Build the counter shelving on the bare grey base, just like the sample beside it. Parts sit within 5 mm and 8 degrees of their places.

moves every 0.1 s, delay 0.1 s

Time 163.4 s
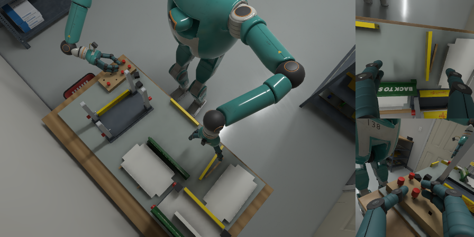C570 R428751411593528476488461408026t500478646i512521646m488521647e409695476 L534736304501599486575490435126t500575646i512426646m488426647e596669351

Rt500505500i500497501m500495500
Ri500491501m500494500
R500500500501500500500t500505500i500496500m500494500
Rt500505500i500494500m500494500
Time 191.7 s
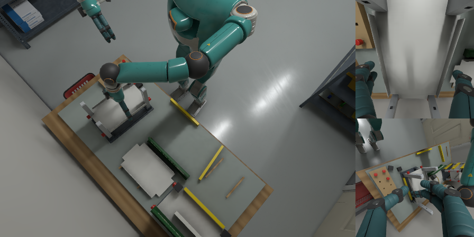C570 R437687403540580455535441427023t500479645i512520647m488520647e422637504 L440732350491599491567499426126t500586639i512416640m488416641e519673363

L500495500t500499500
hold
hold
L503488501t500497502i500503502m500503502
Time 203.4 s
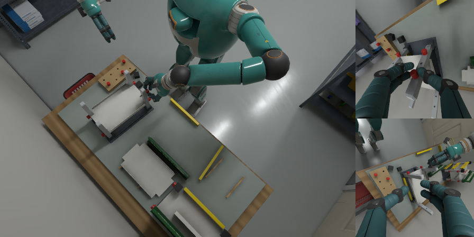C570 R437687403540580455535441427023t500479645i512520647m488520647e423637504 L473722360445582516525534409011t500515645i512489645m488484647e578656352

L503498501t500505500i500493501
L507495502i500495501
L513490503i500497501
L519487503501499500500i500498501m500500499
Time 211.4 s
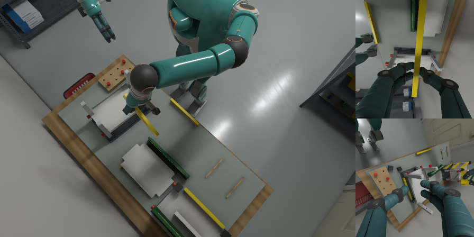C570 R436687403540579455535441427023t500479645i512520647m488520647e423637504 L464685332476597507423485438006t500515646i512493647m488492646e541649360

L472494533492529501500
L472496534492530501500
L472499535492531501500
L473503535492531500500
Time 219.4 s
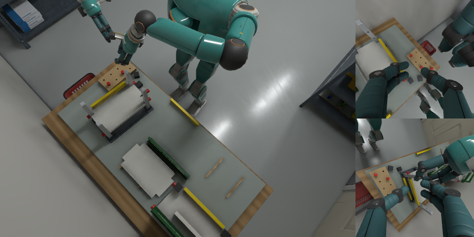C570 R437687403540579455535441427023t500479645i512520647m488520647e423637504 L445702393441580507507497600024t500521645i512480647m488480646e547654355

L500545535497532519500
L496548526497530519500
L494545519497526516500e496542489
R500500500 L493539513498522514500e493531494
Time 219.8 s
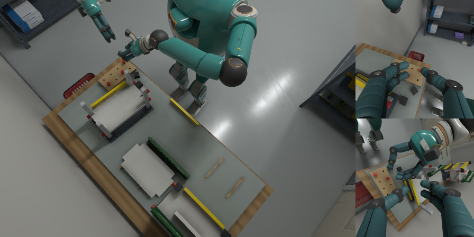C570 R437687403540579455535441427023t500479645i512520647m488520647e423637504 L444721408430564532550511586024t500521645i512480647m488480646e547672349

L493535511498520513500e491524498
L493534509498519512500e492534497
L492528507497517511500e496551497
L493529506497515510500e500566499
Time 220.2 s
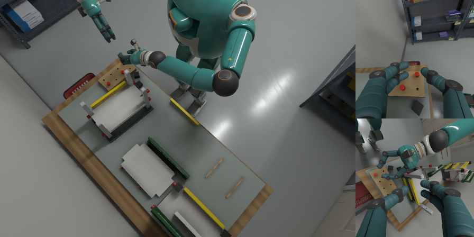C570 R437687403540579454535441428023t500479645i512520647m488520647e422637504 L441736413432553551570524567024t500521645i512480647m488480646e544688348

L494523505498513510500e502560503
L496515504498510508500
L498508502499506504500
hold
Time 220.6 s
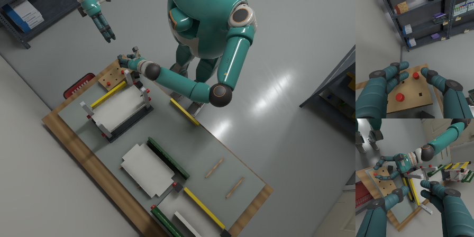C570 R437687403540579455535441427023t500479645i512520647m488520647e423637504 L439745415436547561577534554024t500521645i512480647m488480646e544707349

hold
hold
hold
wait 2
L498506501499500500500
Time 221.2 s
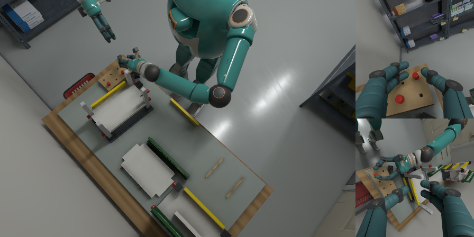C570 R437687403540579455535441427023t500479645i512520647m488520647e423637504 L439745415437546562577535553024t500521645i512480647m488480646e544707349

L495511501
L494514502499499500500
L494514502
L496511503
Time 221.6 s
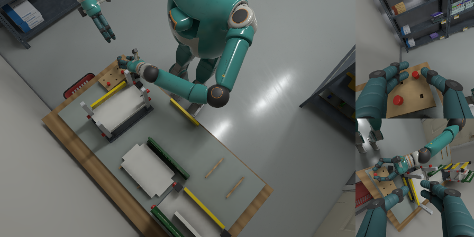C570 R437687403540579455535441427023t500479645i512520647m488520647e423637504 L437750416436547561577536553024t500521645i512480647m488480646e542710351

L498509503
hold
hold
hold
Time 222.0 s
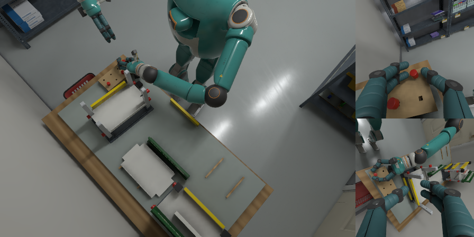C570 R437687403540579455535441427023t500479645i512520647m488520647e423637504 L437753416436547561577535553024t500521645i512480647m488480646e541711351

Lt500496500i500506499m500504500
hold
Lt500496500i500506499m500504500
Lt500496500i500505500m500504500
Lt500496500i500503500m500504500
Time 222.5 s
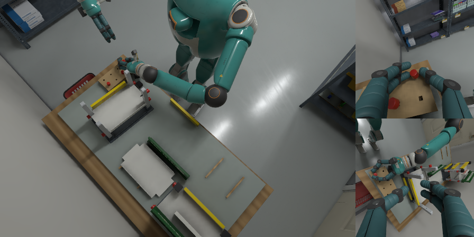C570 R437687403540579455535441427023t500479645i512520647m488520647e423637504 L437753416436547561577536553014t500517645i512486646m488484646e541711351

Lt500499500i500501500m500501500
Lt500495498i500504498m500504498
L500499500t500490496i500507497m500508497
L500494500t500488495i500508497m500509497
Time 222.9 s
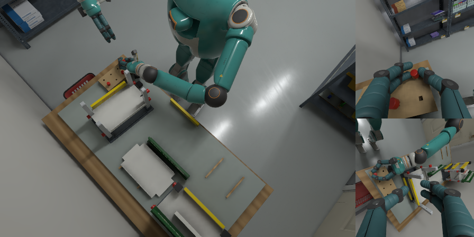C570 R437687403540579455535441427023t500479645i512520647m488520647e423637504 L437753416436547561577536553008t500513645i512490645m488486646e541711351

L500489500t500490496m500509497
L500480500i500504499m500511496
L501473498499500501500t500493497m500512495
L506473490492499510500t500494498i500501500m500512496
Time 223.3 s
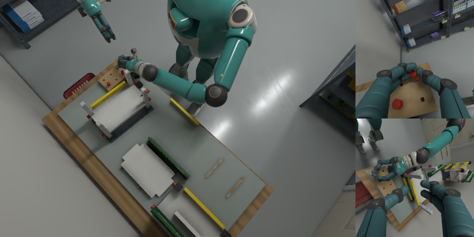C570 R437687403540579455535441427023t500479645i512520647m488520647e423637504 L436746416436547560577536553002t500510644i512497643m488485647e541706350

L511480482485498519500t500495498i500499500m500510496
L514485482485498521500i500499501m500510497
L513489486488499519500t500496498i500498501m500509497e528511494
L511492487488499517500t500496499e530535498
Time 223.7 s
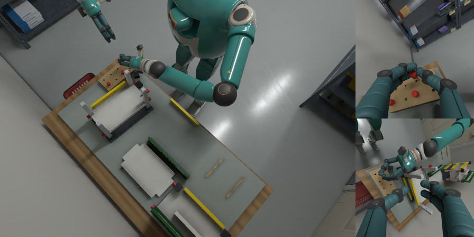C570 R437687403540579455535441428023t500479645i512520647m488520647e423637504 L441737409423540550563563546003t500511644i512496644m488486647e552700346

L512492483486497520500t500497499
L517488479482496525500i500499501
L522488479480496528500m500508498
L524487480479497529500i500499501m500507498
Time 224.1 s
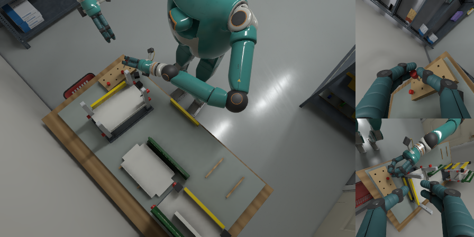C570 R437687403540579455535441428023t500479645i512520647m488520647e422637504 L447733401411524539537588530004t500512645i512495644m488486647e569719348

L526488482479496530500t500497499i500499500
L527489485479496529500t500498499i500499500m500506497
L525490487481496527500t500499500i500498501m500506498
L521490487483497524500m500505498
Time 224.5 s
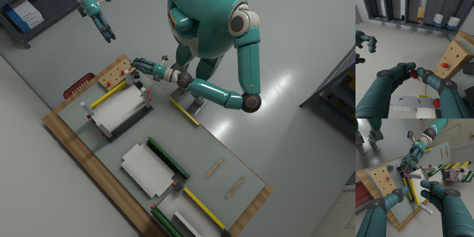C570 R437687403540579455535441427023t500479645i512520647m488520647e422637504 L458727394405496531495600500005t500513645i512494645m488486647e587735357

L513493488487498519500t500497499i500499500m500506498e514515513
L502496489491498513500e502508506
L497499492495499508500
L498500496
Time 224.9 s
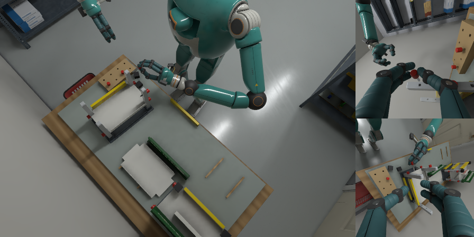C570 R437687403540579455535441427023t500479645i512520647m488520647e423637504 L463724389408478531471594482006t500513645i512493645m488487647e590739360

Lt500496499
Li500501500
hold
hold
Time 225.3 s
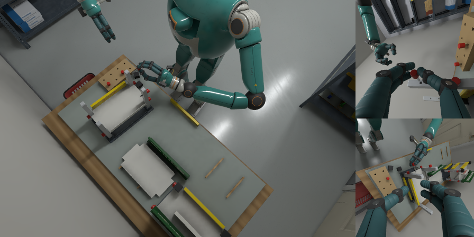C570 R437687403540579455535441427023t500479645i512520647m488520647e423637504 L462724388408477532470593481006t500513645i512493645m488487647e590739360

hold
Lt500497499i500499500m500505498
Lt500498499
Li500498501m500504499
hold
L499500500500499500500t500497499
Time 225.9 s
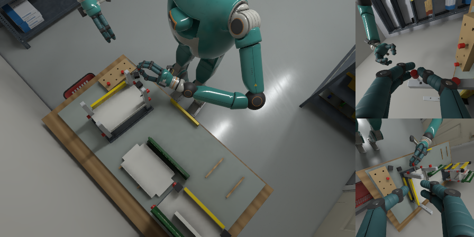C570 R437687403540579455535441427023t500479645i512520647m488520647e423637504 L462724388408477532470593481007t500513645i512492646m488487647e590739360

L497500498500497500500m500505498
L496500497500497500500
L496500497500497500500
L496500497500497500500m500504499
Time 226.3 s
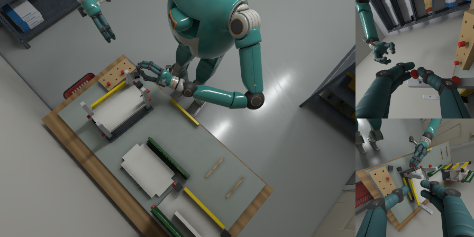C570 R437687403540579455535441427023t500479645i512520647m488520647e423637504 L461724387407477528471594480007t500513645i512492646m488487647e589742362

L496500497
L496500497
L496500497
L496500496
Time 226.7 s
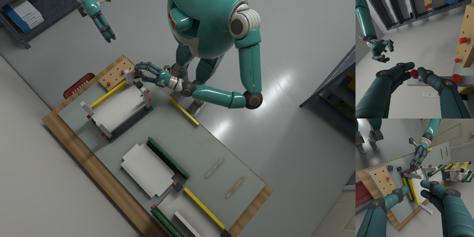C570 R437687403540579455535441427023t500479645i512520647m488520647e423637504 L459724386406477526471594479007t500513645i512492646m488487647e588742362

L496500496t500498500
L496500496
L496500496
L496500496t500498499i500499500m500503499
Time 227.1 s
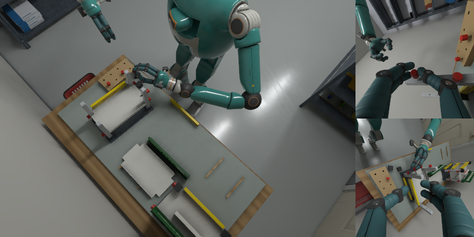C570 R437687403540579455535441427023t500479645i512520647m488520647e423637504 L458724384406477526471594479007t500514646i512492646m488487647e586741361

L496500497m500502499
L496500497
L496500496t500499499i500499500
L496500496t500498499m500503499
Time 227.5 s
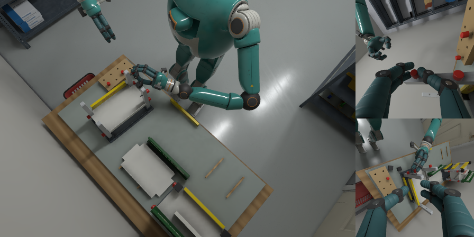C570 R437687403540579455535441427023t500479645i512520647m488520647e423637504 L456725383406477526471594479008t500514646i512491646m488486647e585741360

L496500497t500497499i500501500m500504499
L496500497t500495498i500503499m500505498
L496500496t500494498m500506498
L497500497t500495498
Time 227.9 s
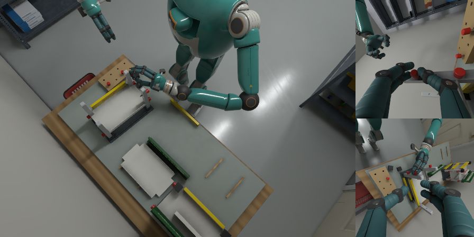C570 R437687403540579455535441427023t500479645i512520647m488520647e423637504 L454724381406477526471594480006t500513645i512492646m488487647e583740359

hold
Lt500498500i500499501m500504499
hold
hold
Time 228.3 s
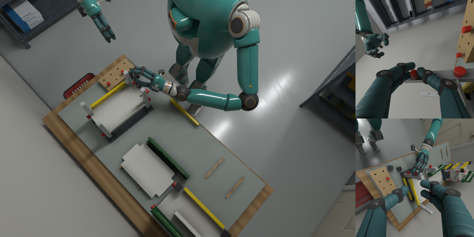C570 R437687403540579455535441427023t500479645i512520647m488520647e423637504 L454724381406477526471594480006t500513645i512492646m488486647e583740359

Lt500498499
Lt500499499i500499500m500504499
Lm500503499
hold
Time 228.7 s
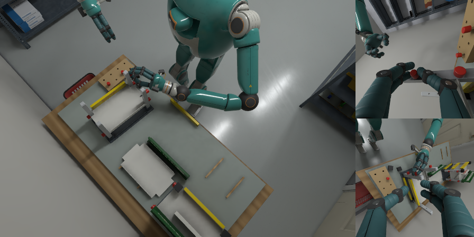C570 R437687403540579455535441427023t500479645i512520647m488520647e423637504 L454724381406477526471594480007t500513645i512492646m488486647e583740359

R498500502500501498500 Lt500499500m500501499
R495501505501503494500 Lt500500501i500501500m500501500
R492512507502505489500 Lt500501500i500499500m500499500
R491531507502508483500 Lt500503500i500497500m500497500
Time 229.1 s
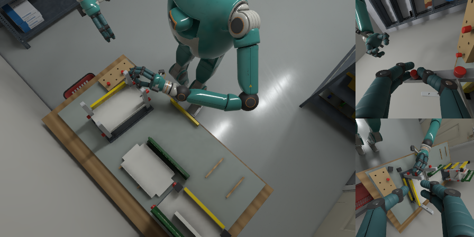C570 R435687405544577454529439426023t500479645i512520647m488520647e421639506 L454724381406477526471594480008t500513646i512491646m488486647e583740359

R491547506503511478500 Lt500504500i500495500m500496500
R493553505503512476500 Lt500508500i500491500m500494500
R495553504503511476500e481536501 L502500500t500509500m500497499
R496555504503511475500e483537499 L506501500t500509501i500494501m500498500
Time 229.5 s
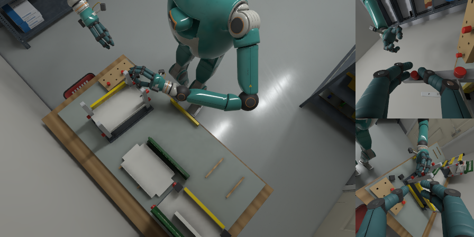C570 R432707407559562449497438421023t500479645i512520647m488520647e412654508 L454724381406477527471594480017t500517645i512485646m488481647e583740359

R497555502503512475500 L512503500t500507501
R499555501503512476500 L519503502
R501552500503511478500 L527503500t500498500i500499500
R502545498503510480500 L534501494t500496500
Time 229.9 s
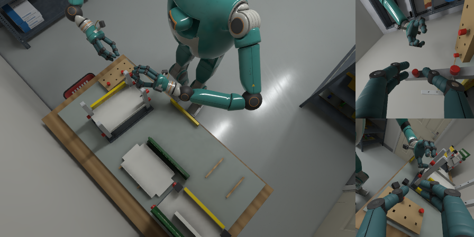C570 R432731407569541440462450422023t500479645i512520647m488520647e405673506 L460726381406477526471594479027t500525646i512481647m488480647e591739361

R503535497502508485500 L539500484
R505525497501505490500 L539497472
R504515497501503495500 L536495463501500500500
L532494459
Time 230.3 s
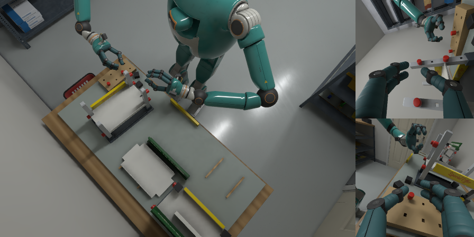C570 R433744406570528434445461426023t500479645i512520647m488520647e404684504 L477725372406477526471594479024t500521646i512480647m488480647e607727360

R500501500 L529493457
R500500500500500500500 L527492455
L524492457
L521492459500500500500
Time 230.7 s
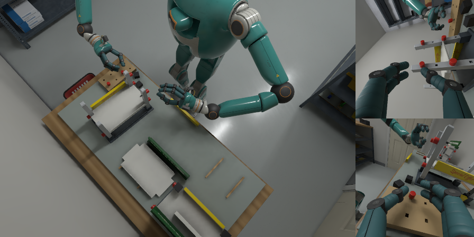C570 R433745406569528433445462426023t500479645i512520647m488520647e404684504 L490721353406477526471594480024t500521646i512480647m488480647e614714359

L516493466
L511495475e499487496
L507498484500500500500e498490496
hold
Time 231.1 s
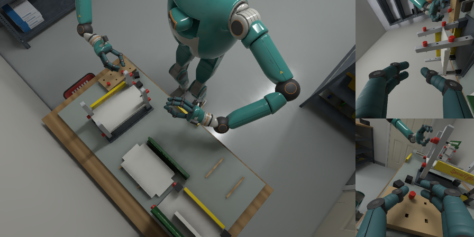C570 R433745406569528434445462426023t500479645i512520647m488520647e404684504 L496718340406477526472594480024t500521646i512480647m488480647e614708357

L500499498
hold
hold
R502505499
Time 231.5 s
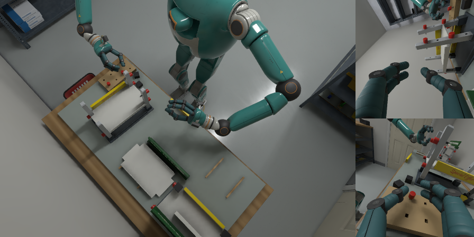C570 R433745406569528434445462426023t500479645i512520647m488520647e404684504 L496718339406477526471594480024t500521646i512480647m488480647e613708357

R504510497499500499500
R504512496
R504512496
R503510496
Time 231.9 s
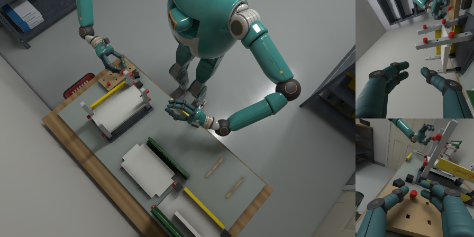C570 R435749404570527433444462426023t500479645i512520647m488520647e403688502 L496718339406477526471594480024t500521646i512480647m488480647e613708357

R503507497
R501503499
R500501500
hold
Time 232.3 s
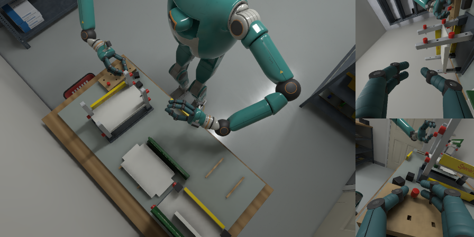C570 R435751404570527433444462426023t500479645i512520647m488520647e403690501 L496718339406477526471594480024t500521646i512480647m488480647e614708357

hold
Rt500504500i500496500m500495499
R500500500501501500500t500505500i500495500m500494499
Rt500505500i500495500m500494500
R500500500500500500500t500505500i500495500m500495500
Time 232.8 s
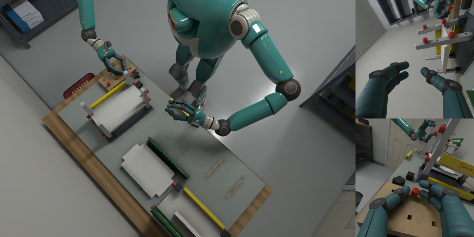C570 R435751404569527433444462427014t500484645i512515647m488515647e403689501 L496718339406477526471594480024t500521646i512480647m488480647e614708357

Rt500502499i500498499m500499499
Rt500506498i500495498m500496498
R500499500t500510496i500493497m500492497
R500498500t500511495i500492497m500490496
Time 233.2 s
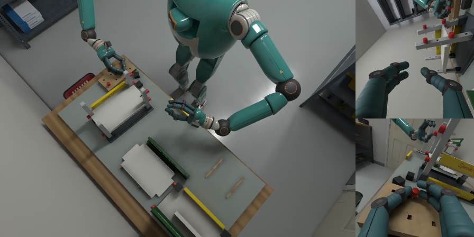C570 R435751403569527433444462427007t500487645i512510645m488514646e403689501 L496718339406477526471594480024t500521646i512480647m488480647e613708357

R500494500t500510496i500494498m500489496
R500489500m500488496
R500479500t500508497
R500472500498499501500m500487495
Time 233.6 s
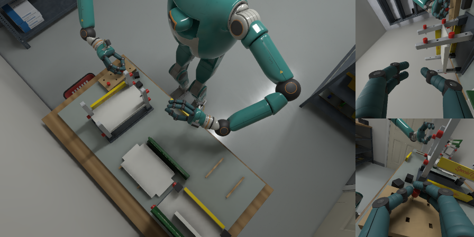C570 R435746403569527433444462427003t500489644i512504643m488514647e404686502 L496718339406477526471594480024t500521646i512480647m488480647e613708357

R498472501491493507500
R496477502483487513500t500506498m500487496e501491499
R494481503478484517500i500501501m500488496
R493484504476483519500t500506498
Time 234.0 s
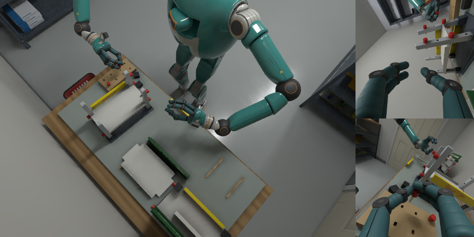C570 R434735404575526439464438430004t500489644i512504643m488514647e404682503 L496718339406477526471594480024t500521646i512480647m488480647e613708357

R492485505475483519500t500505498i500501501m500491497
R491485505476483518500i500502501m500492497
R490486506476483518500t500504499
R489487506476483519500t500503499i500502501m500493498
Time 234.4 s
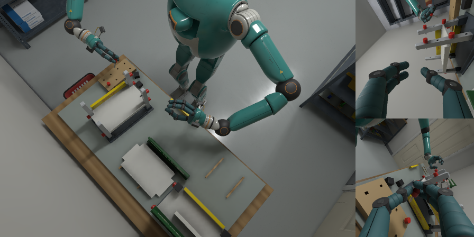C570 R430729407582528449502411454005t500488645i512506644m488514647e404682502 L496718339406477526471594480024t500521646i512480647m488480647e614708357

R489487507476483519500t500502499i500502501
R489486507475483519500m500494498
R488487507475483519500t500502499i500502500e501495496
R488488507476483519500i500502500e501493496
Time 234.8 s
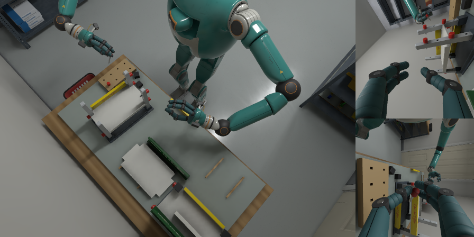C570 R425724411584535459536407493007t500487645i512508645m488513647e404681501 L496718339406477526471594480024t500521646i512480647m488480647e614708357

R488488508476483519500i500501500
R488489509476483518500t500504498i500499500m500493497
R488488509476482519500t500506498m500492497
R488489508477482519500i500498499
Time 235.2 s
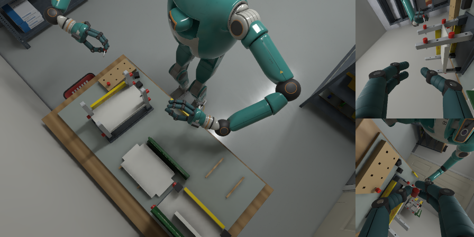C570 R420719415582546466557426537007t500487645i512508645m488513647e404679501 L496718339406477526471594480024t500521646i512480647m488480647e613708357

R488489508478480518500t500506498i500498499m500492497
R488489508480477518500t500506498
R488489508482476518500
R488489508483475518500
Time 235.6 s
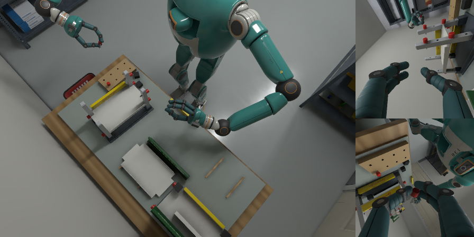C570 R415714418577559476554459573005t500487645i512507644m488513647e405677499 L496718339406477526471594480024t500521646i512480647m488480647e614708357

R487490509483475518500t500505498m500493497e504488492
R488490509483475518500i500501500
R488489509483475518500t500504498
R488492509483475518500i500501501
